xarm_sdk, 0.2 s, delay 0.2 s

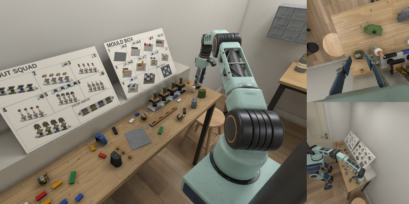R 517 -482 50, 1 1 -100, -10 99 1, 50. Base. Camera -35 394 635, 60 -51 -61, -64 -77 1
arm.set_servo_cartesian([517.3, -482.2, 49.7, 179.2, 0.4, -174.3])
arm.set_gripper_position(309)
base.move(0.0, 0.0, 0.0)

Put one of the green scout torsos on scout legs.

arm.set_servo_cartesian([517.3, -482.4, 32.8, 179.3, 0.5, -174.3])
